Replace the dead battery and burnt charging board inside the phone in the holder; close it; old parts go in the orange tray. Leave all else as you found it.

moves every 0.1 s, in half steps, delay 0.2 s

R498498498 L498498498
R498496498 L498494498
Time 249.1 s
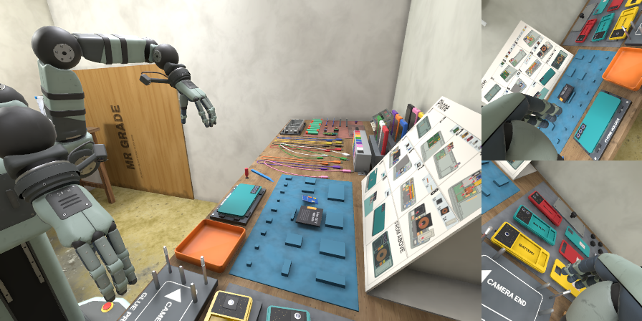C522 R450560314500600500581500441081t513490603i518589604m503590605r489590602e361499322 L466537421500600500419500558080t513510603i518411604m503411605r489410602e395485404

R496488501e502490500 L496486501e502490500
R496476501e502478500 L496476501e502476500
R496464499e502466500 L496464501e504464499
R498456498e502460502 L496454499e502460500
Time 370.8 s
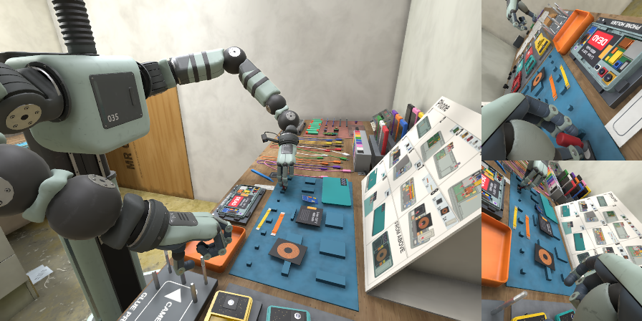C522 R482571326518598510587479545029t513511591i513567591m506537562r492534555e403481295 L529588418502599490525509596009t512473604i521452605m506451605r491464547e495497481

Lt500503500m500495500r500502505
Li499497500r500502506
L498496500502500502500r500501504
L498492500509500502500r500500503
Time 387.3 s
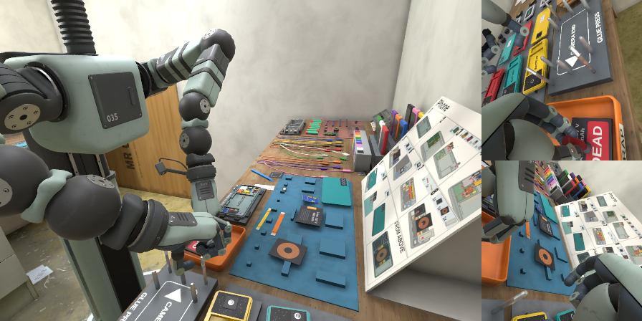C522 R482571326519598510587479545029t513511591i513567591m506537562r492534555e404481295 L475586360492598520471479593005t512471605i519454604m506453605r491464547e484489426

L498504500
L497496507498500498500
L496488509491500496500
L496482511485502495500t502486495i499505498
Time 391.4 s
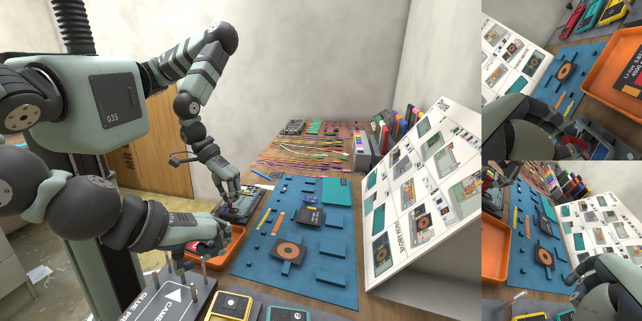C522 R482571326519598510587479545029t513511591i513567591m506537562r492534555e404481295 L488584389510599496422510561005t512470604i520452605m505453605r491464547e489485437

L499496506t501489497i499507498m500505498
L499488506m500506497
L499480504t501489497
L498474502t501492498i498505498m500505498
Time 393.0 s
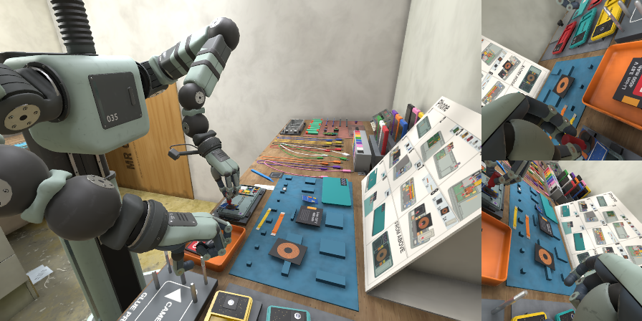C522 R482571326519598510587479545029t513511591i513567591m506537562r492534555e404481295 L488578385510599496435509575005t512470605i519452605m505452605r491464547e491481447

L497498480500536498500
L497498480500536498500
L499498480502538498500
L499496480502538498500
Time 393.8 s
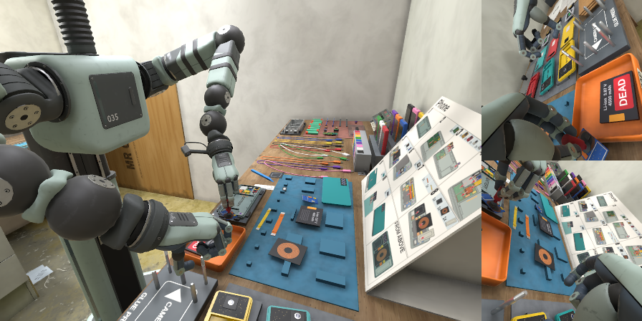C522 R482571326519598510587479545029t513511591i513567591m506537562r492534555e403481295 L487578376509599493483508598005t512470605i519452605m505452605r491464547e493484454

L497498480500536498500
L497496480502536498500
L497498480502536498500
L497500480502536498500
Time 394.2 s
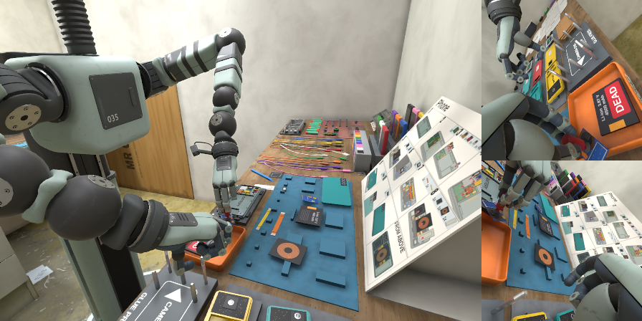C522 R482571326518598510587479545029t513511591i513567591m506537562r492534555e403481295 L487578371508599491510508599005t512470605i519452605m505452605r491464547e494486452

L497500480502536498500
L497498480502536500500
L497498480502536500500
L498500482502536498500
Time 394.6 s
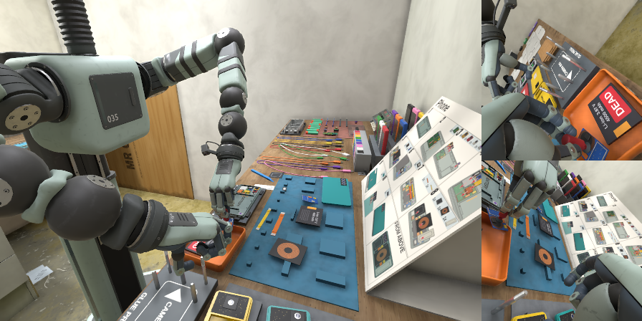C522 R482571326519598510587479545029t513511591i513567591m506537562r492534555e403481295 L487578366507599491536506593005t512470605i519452605m505452605r491464547e493487447

L496504484502534498500
L497510488502522498500
L499514494500510498500
L498510498500504500500
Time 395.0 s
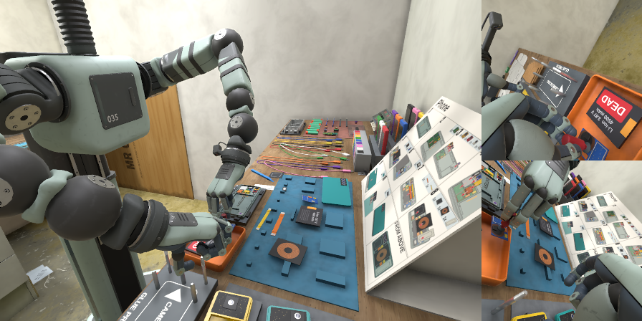C522 R482571326519598510587479545029t513511591i513567591m506537562r492534555e403481295 L487579362506599491558504581005t512470605i519452605m505452605r491464547e491489440

hold
L498498502
hold
hold
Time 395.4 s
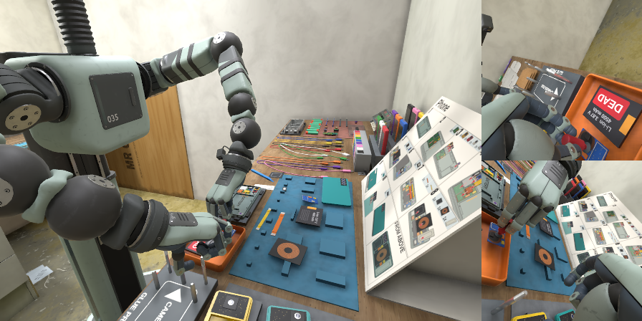C522 R482571326519598510587479545029t513511591i513567591m506537562r492534555e403481295 L487580361506599491560504580005t512470605i519452605m505452605r491464547e491490439

hold
L498506500500504502500
L497512497503510503500
L497516495503512505500
L497516495503510503500
L498512498500506502500
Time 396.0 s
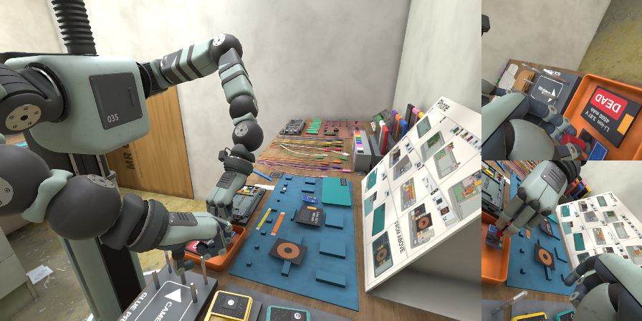C522 R482571326519598510587479545029t513511591i513567591m506537562r492534555e403481295 L486583360503600492565504576005t512470605i519452605m505452605r491464547e491492436

L498508500
L498506502500500500500
L498504502
L498504502
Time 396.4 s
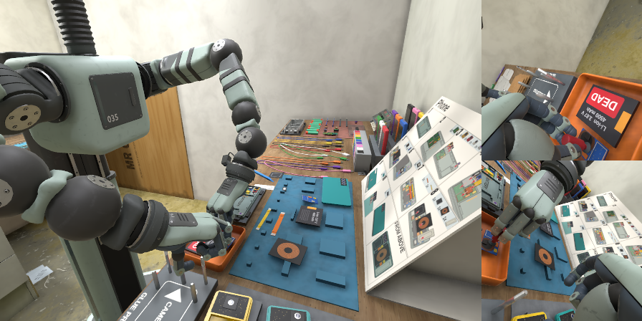C522 R482571326518598510587479545029t513511591i513567591m506537562r492534555e403481295 L486585359502600493567504574005t512470605i519452605m505452605r491464547e490495435

L498504502
hold
L500500502
hold
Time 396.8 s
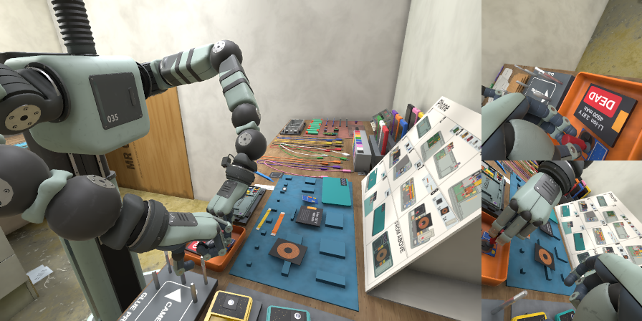C522 R482571326519598510587479545029t513511591i513567591m506537562r492534555e403481295 L486586359502600493567504575005t512470605i519452605m505452605r491464547e490495434

hold
hold
L498500502
hold
hold
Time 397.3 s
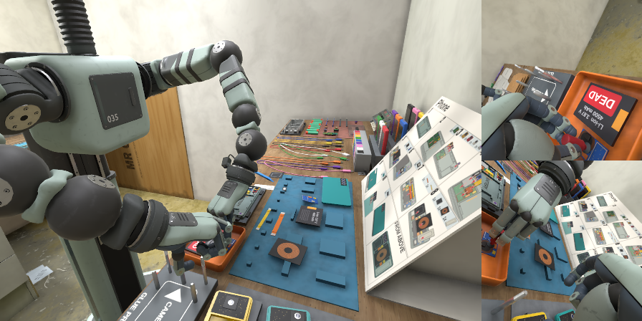C522 R482571326519598510587479545029t513511591i513567591m506537562r492534555e403481295 L486586359502600493567504575005t512470605i519452605m505452605r491464547e490496434

hold
L502500508488500511500
L507498513476500522500
L512498516471500527500
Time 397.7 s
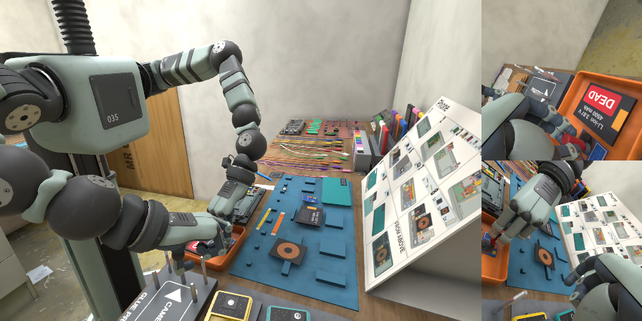C522 R482571326519598510587479545029t513511591i513567591m506537562r492534555e403481295 L486586359501600492567505574005t512470605i519452605m505452605r491464547e491497436

L509498514469500528500t501489497i499506498
L509500512469500528500t501488496i499507497m500505498
L507500511469502526500m500506498
L507502511471502525500t502489496i499508497
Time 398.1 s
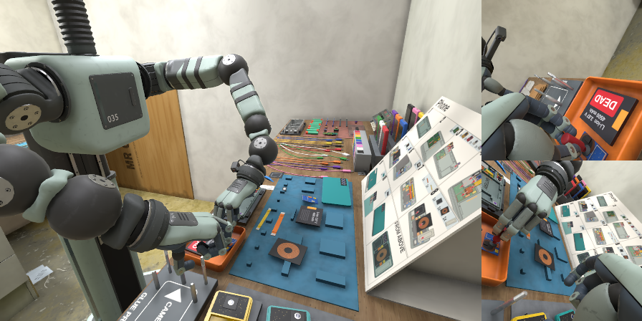C522 R482571326518598509587479545029t513511591i513567591m506537562r492534555e403481295 L487586361482594472563533571005t511469604i519452605m505452605r491464547e496509446

L507506511473500525500m500507497
L504506507481500517500
L499508504492500508500
L496508501497500505500
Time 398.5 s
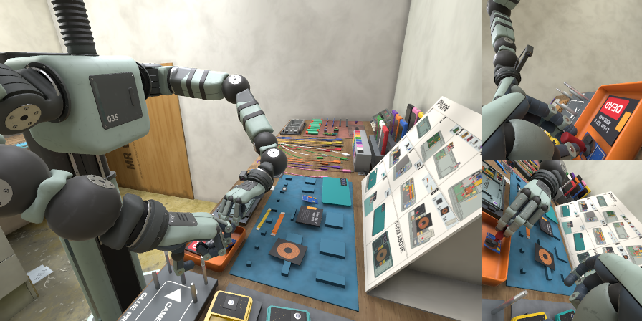C522 R482571326519598510587479545029t513511591i513567591m506537562r492534555e403481295 L489586362467582454555557561004t511468604i520451605m505451606r491464547e495523451

L496508501497500505500
Lt503493498i498505498m500505497
L497498503498500500500
L498496502m500505498
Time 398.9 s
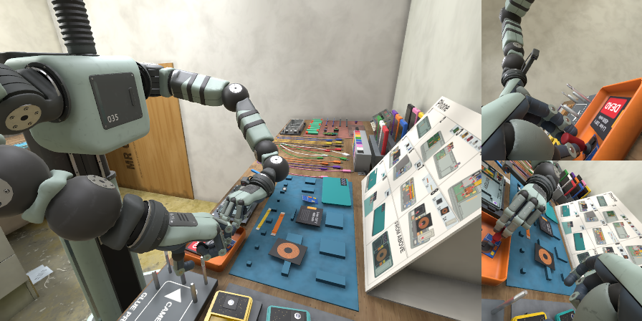C522 R482571326519598510587479545029t513511591i513567591m506537562r492534555e403481295 L488588362464579451553561559004t511469604i520452605m505451606r491464547e494526451

L500492502m500504499
L500488502502500498500
L498484502507500494500
L494478499514500489500
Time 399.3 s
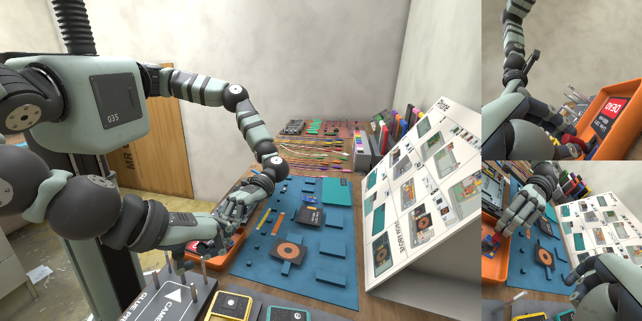C522 R482571326519598510587479545029t513511591i513567591m506537562r492534555e403481295 L489587362464579451553561559005t512470604i520452605m506452605r491464547e495525452

L493476497517500484500
L494484499512500489500
hold
L498498502
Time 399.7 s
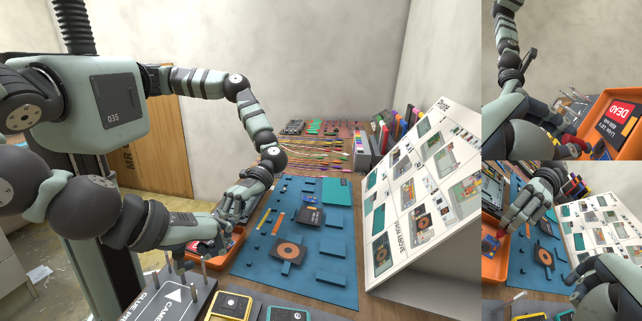C522 R482571326519598510587479545029t513511591i513567591m506537562r492534555e403481295 L488583362471586459558550564005t512470604i520452605m506452606r491464547e496515450

hold
L498498502
hold
hold
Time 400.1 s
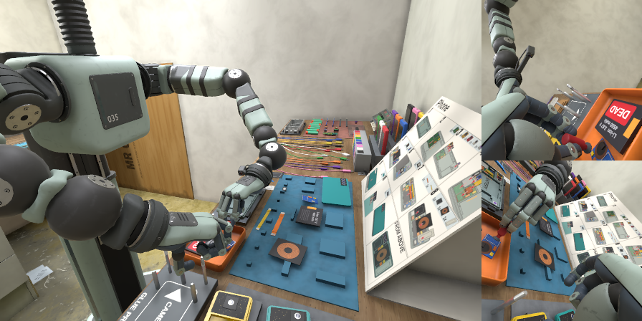C522 R482571326518598510587479545029t513511591i513567591m506537562r492534555e403481295 L488583362471587460558549565005t512470604i520452605m506452606r491464547e496514450

hold
L498498502
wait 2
L501486504500498498500
L506474509502496500500e504486516
L520476516507484503500e507482529
L532486523511474504500e506484536
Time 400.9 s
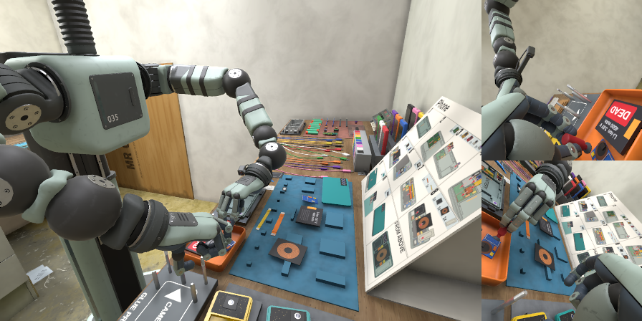C522 R482571326518598510587479545029t513511591i513567591m506537562r492534555e403481295 L489581362472587460558549566005t512470604i520452605m506452606r491464547e497512452

L539494528515468503500
L542496529515466505500
L544496529515466505500
L542498529515466505500
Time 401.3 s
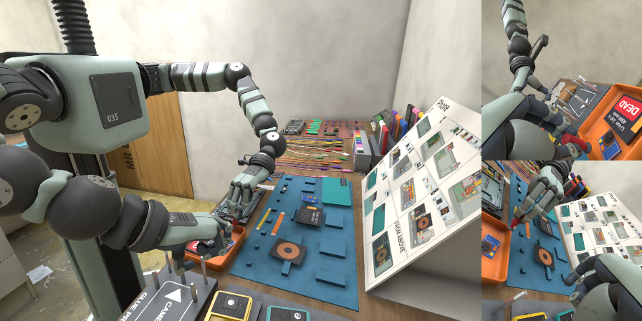C522 R482571326519598510587479545029t513511591i513567591m506537562r492534555e403481295 L496579366477590463543544579005t512470604i520452605m506452606r491464547e498508460

L544498529515466503500
L544498531515466503500
L544496531517466504500
L544498529517466504500
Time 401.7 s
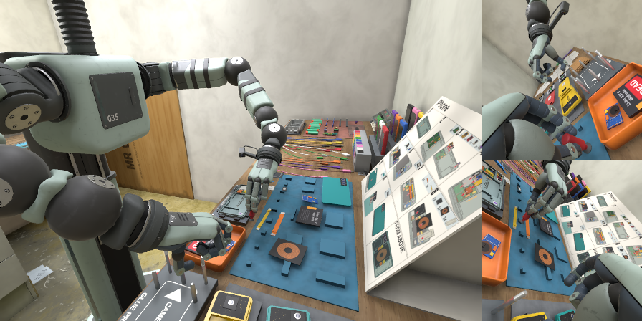C522 R482571326519598510587479545029t513511591i513567591m506537562r492534555e403481295 L506579373483593468519535592005t512470604i520452605m506452606r491464547e498504466

L543498527515466505500
L543498527515466503500
L544496529515466503500
L544498529515468505500
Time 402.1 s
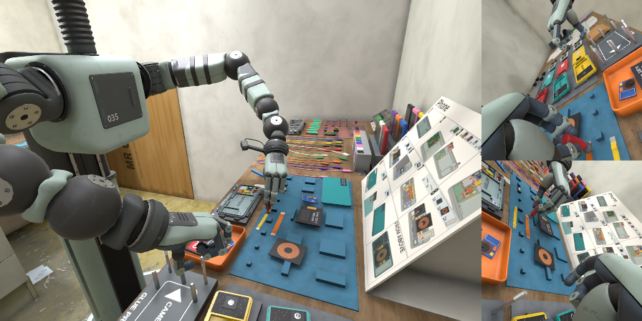C522 R482571326519598510587479545029t513511591i513567591m506537562r492534555e403481295 L515579379487596476495523597005t512470604i520452605m506452606r491464547e497500469

L544498529515466505500
L544498529515466505500e500492498
L544498529515466503500m499505498e499492496
L546500529517466502500e500494490
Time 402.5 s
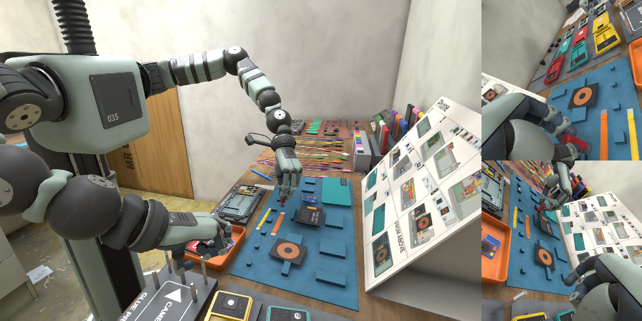C522 R482571326518598510587479545029t513511591i513567591m506537562r492534555e403481295 L525579385489598484470512595005t512470604i520452605m506452606r491464547e497497470

L543498527517468504500e500492482
L545496527515466505500e499490480
L544498529515466505500
L544498529515466503500
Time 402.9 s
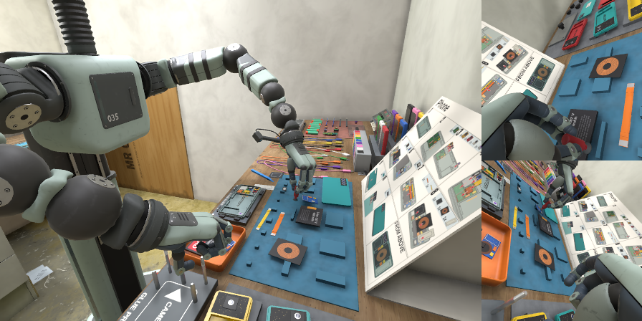C522 R482571326519598510587479545029t513511591i513567591m506537562r492534555e403481295 L535579391489599494448500585005t512470605i519452605m505453605r491464547e497495468

L541502528515466503500
L538508524515468503500
L524516517511480504500
L512522509
